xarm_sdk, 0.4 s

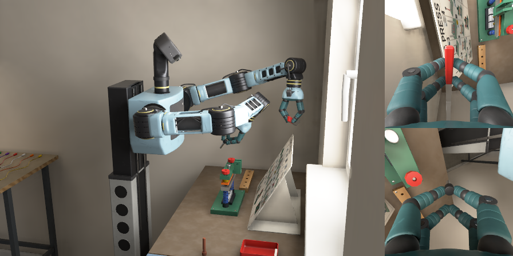R 312 101 1035, -60 15 -78, -76 17 62, 9, tips 18 -11 130, 19 13 131, -19 5 130, -19 -4 130. L 574 119 1130, -3 -14 -99, -98 18 0, 6, tips 19 11 130, 19 -11 130, -19 -11 130, -19 11 131. Base. Camera 633 -1688 1581, -25 93 -26, 97 25 -2
right.set_servo_cartesian([312.5, 101.4, 1034.6, 141.6, 0.4, -103.2])
right.set_gripper_position(67)
right.move_thumb(18.2, -11.5, 129.6)
right.move_index(18.6, 13.5, 130.6)
right.move_middle(-18.6, 5.3, 129.5)
right.move_ring(-18.6, -4.4, 129.7)
left.set_servo_cartesian([574.2, 119.5, 1130.0, 180.0, -8.2, -100.5])
left.set_gripper_position(43)
left.move_thumb(18.5, 11.2, 129.6)
left.move_index(18.6, -10.7, 130.3)
left.move_middle(-18.6, -10.6, 130.5)
left.move_ring(-18.6, 11.1, 131.1)
base.move(0.0, 0.0, 0.0)

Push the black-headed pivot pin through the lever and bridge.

right.set_servo_cartesian([332.4, 22.5, 1045.0, 125.7, 0.1, -125.6])
right.set_gripper_position(0)
right.move_thumb(18.3, 8.2, 118.9)
right.move_index(18.6, -18.7, 111.0)
right.move_middle(-18.6, -23.3, 109.4)
right.move_ring(-18.6, 24.7, 109.6)
left.set_servo_cartesian([547.1, 110.8, 1130.6, 179.9, -8.2, -107.1])
left.set_gripper_position(0)
left.move_thumb(18.5, -5.4, 121.6)
left.move_index(18.6, 18.2, 113.4)
left.move_middle(-18.6, 19.3, 111.5)
left.move_ring(-18.6, -19.8, 112.1)
